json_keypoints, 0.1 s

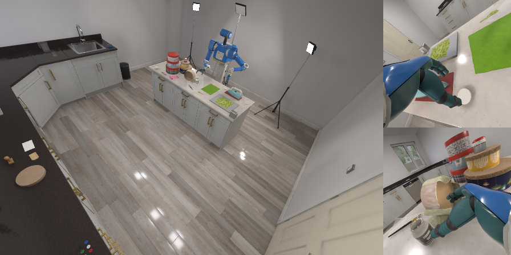R 609 -46 130, 87 24 -43, 27 -96 1, 92, tips 15 -7 124, 21 100 126, 4 100 126. L 439 447 123, 7 1 -100, -87 -49 -7, 75, tips 15 -2 125, 21 -92 125, 4 -92 125. Base. Camera 2855 1558 1527, -57 -40 -72, -67 74 12
{"right": {"points": [504.8, -74.5, 182.2, 593.8, 8.2, 129.6, 624.1, -99.4, 130.6], "thumb": [14.8, -6.8, 124.2], "index": [20.9, 100.2, 125.6], "middle": [3.9, 99.9, 125.5]}, "left": {"points": [430.3, 445.9, 243.2, 397.3, 423.6, 120.4, 480.1, 470.3, 126.6], "thumb": [14.8, -1.6, 124.7], "index": [20.9, -92.1, 125.2], "middle": [4.2, -91.7, 125.2]}, "base": [0.0, 0.0, 0.000]}

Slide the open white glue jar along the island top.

{"right": {"points": [518.2, -42.2, 171.6, 605.0, 41.5, 117.2, 636.9, -65.4, 118.0], "thumb": [14.8, -6.2, 124.3], "index": [20.8, 99.8, 125.6], "middle": [4.0, 99.6, 125.5]}, "left": {"points": [428.8, 462.8, 230.2, 390.1, 437.1, 109.8, 469.8, 489.0, 110.7], "thumb": [14.6, -1.7, 124.8], "index": [21.6, -92.7, 125.2], "middle": [3.8, -91.6, 125.2]}, "base": [0.0, -0.2, 0.000]}
